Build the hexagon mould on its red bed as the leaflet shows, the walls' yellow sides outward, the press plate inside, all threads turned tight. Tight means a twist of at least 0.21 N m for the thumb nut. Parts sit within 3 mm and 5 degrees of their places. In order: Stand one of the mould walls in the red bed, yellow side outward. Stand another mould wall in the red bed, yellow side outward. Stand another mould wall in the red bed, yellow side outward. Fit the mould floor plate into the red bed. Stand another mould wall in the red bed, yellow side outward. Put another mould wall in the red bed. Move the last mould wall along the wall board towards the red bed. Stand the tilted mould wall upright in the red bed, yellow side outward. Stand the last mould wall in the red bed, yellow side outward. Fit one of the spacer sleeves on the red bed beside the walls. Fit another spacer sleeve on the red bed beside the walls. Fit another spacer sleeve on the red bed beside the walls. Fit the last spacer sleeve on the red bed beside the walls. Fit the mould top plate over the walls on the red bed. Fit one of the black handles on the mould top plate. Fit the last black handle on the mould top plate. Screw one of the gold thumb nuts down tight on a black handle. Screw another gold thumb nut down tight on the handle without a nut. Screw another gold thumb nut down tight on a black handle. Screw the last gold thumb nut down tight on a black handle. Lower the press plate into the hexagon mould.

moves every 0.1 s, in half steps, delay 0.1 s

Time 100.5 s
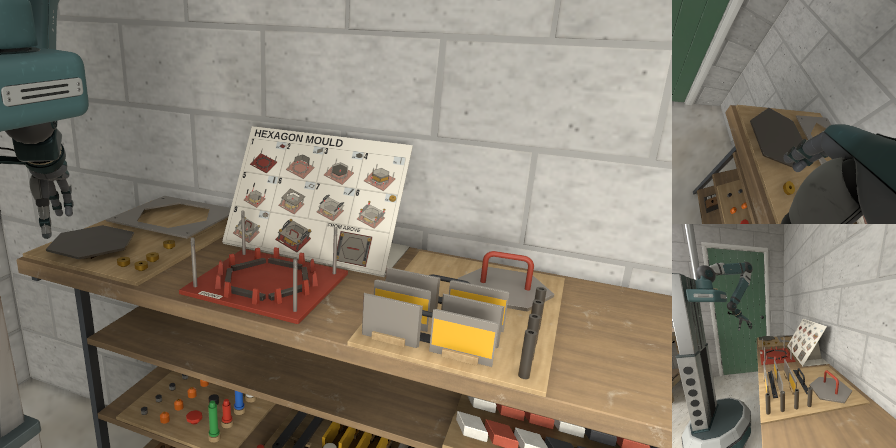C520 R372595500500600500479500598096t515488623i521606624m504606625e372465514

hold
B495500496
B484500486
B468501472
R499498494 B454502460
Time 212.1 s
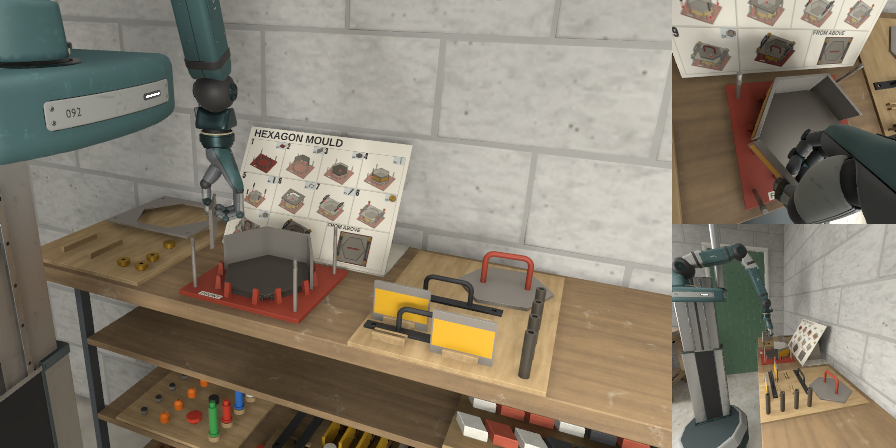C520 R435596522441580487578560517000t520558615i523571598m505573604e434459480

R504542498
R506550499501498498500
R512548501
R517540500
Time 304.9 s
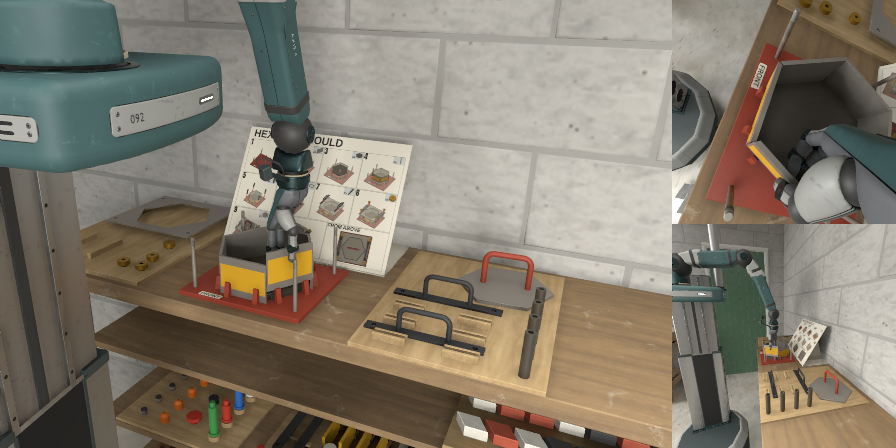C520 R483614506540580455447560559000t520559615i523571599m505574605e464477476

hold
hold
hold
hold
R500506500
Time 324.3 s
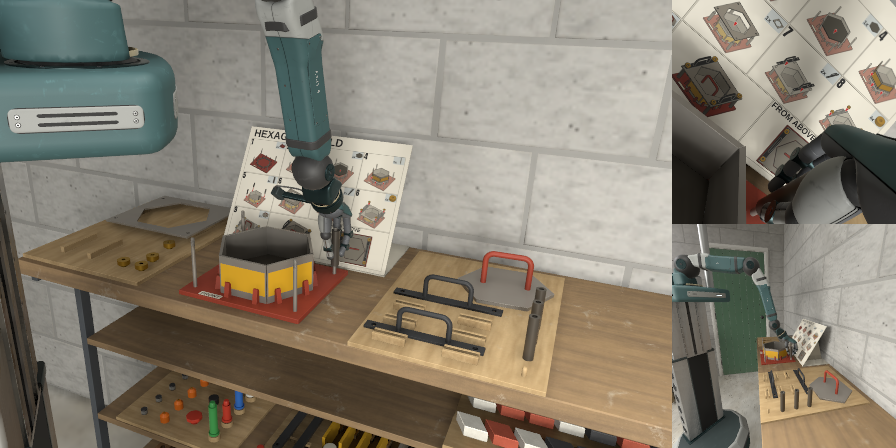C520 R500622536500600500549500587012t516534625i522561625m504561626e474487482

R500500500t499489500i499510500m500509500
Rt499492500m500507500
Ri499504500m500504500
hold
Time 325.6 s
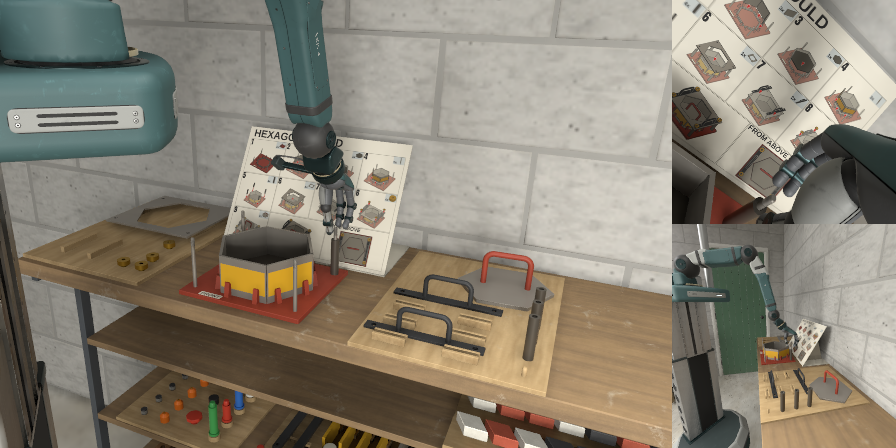C520 R501603535500600501550499587030t515525625i521569625m504569626e474469479

R549462455499512502500
R569482439500518500500
R580494428500520500500
R585500421498522499500
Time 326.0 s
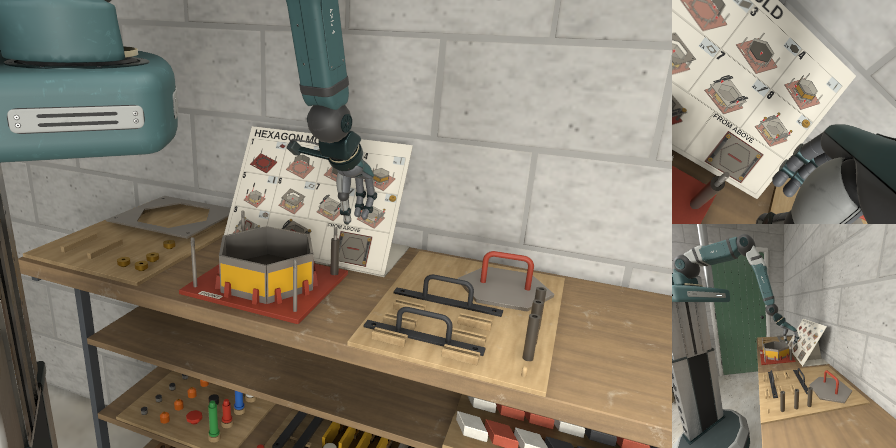C520 R514598524500600500560500580030t515525625i521569625m504569626e481463473

R585500421498522499500
R588500421498522499500
R589500419498522499500
R589500419498522499500
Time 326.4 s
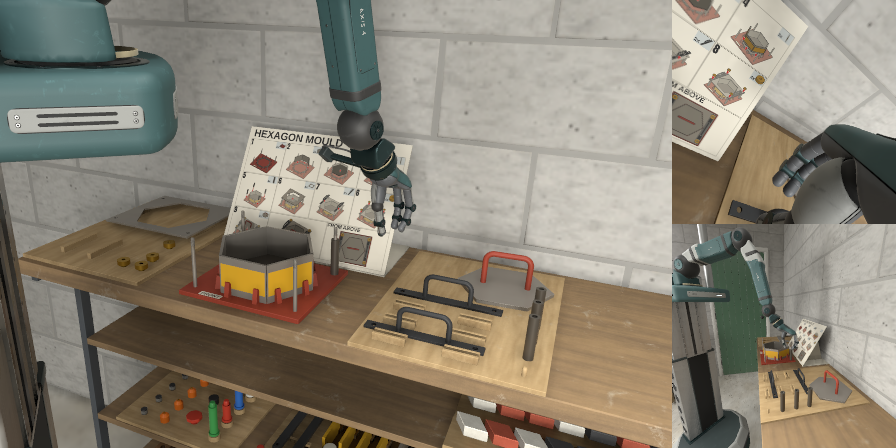C520 R531598508500600500571500570030t515525625i521569625m504569626e491463464

R590500418498522499500
R590500418500522500500
R587500418500524500500
R587500418500522500500
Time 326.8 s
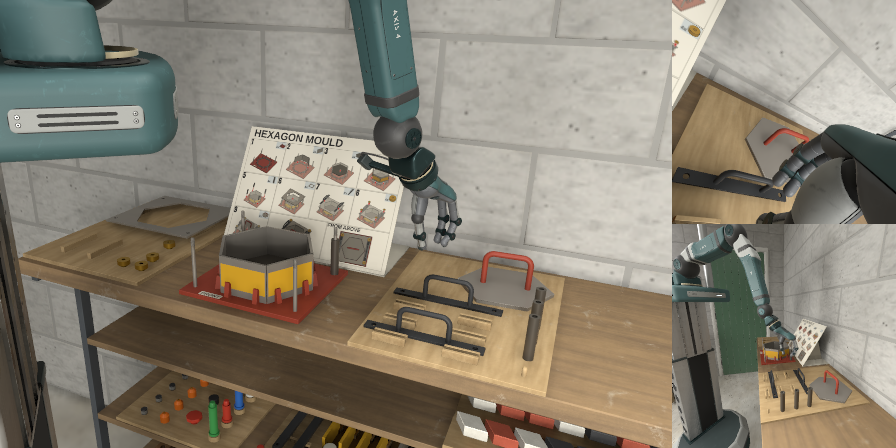C520 R548598492500600499582500557030t515525625i521569625m504569626e499464454

R589500419500522500500
R590500418500522500500
R587500418500522500500
R584500418500520500500
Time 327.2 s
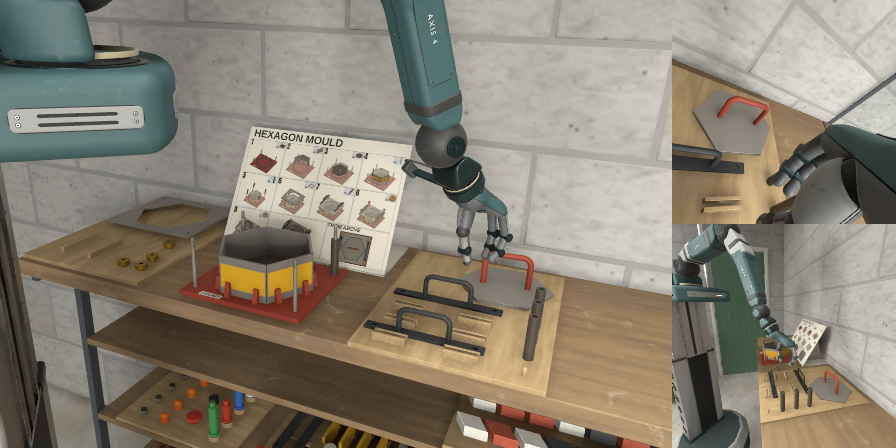C520 R566598476500600499590501544030t515525625i521569625m504569626e506466443

R580502425501520498500
R568512436501516498500
R553526450500512500500
R537540465500508500500
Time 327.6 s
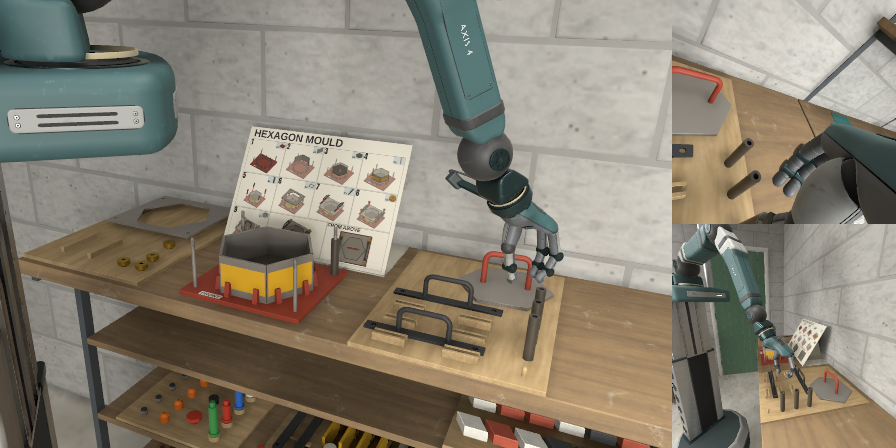C520 R580600463499600500594501533030t515525625i521569625m504569626e511472435

R521546479501506498500
R508544489
R502534494
R501520496
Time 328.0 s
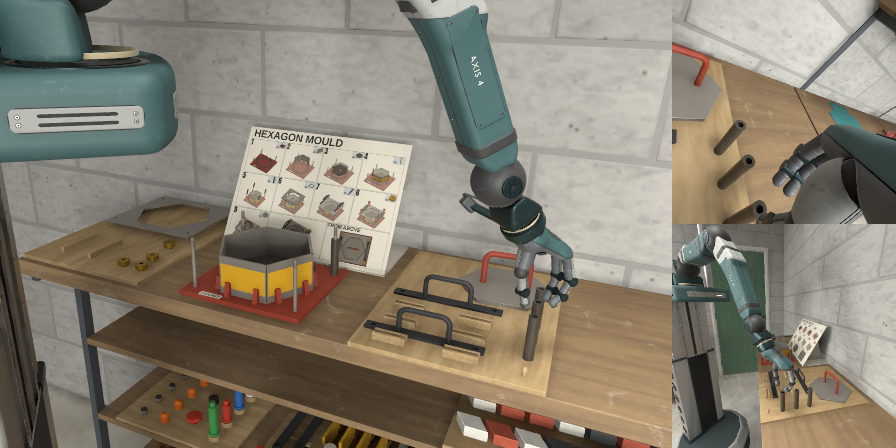C520 R583609460500600500595500531030t515525625i521569625m504569626e513481434

hold
hold
R500500500
R500502500
R499514502
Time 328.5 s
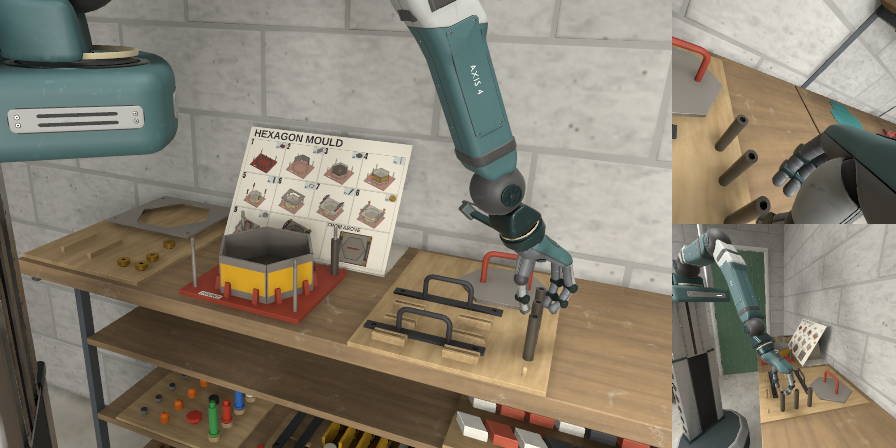C520 R583610460500600500595500531030t515525625i521569625m504569626e513482434

R499528502
R499542502
R499548502
R499546502
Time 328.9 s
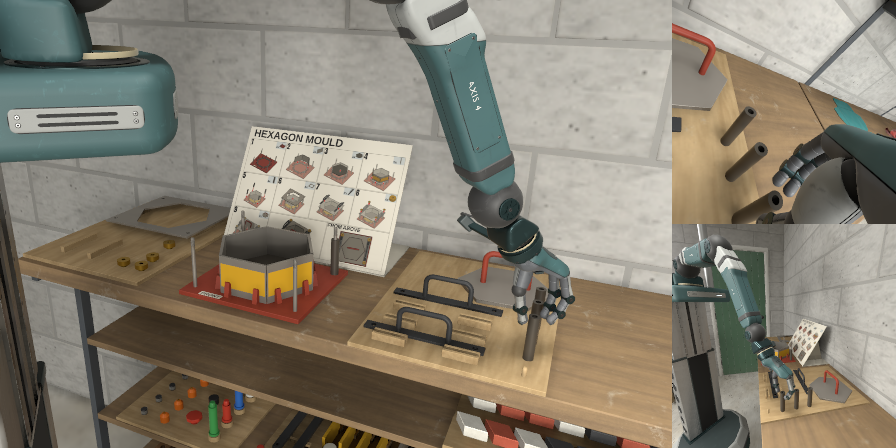C520 R583618461500600500595500531030t515525625i521569625m504569626e514489434

R500536500
R500520500
hold
hold
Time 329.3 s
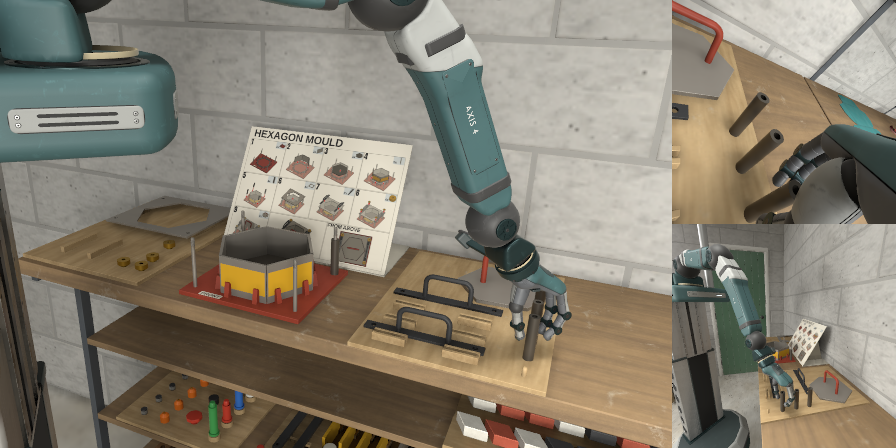C520 R583623461500600500595500531030t515525625i521569625m504569626e513494434

hold
Rt500507500i500495500m500494500
hold
Ri500495500m500494500
Rt500505500i500495500m500494500
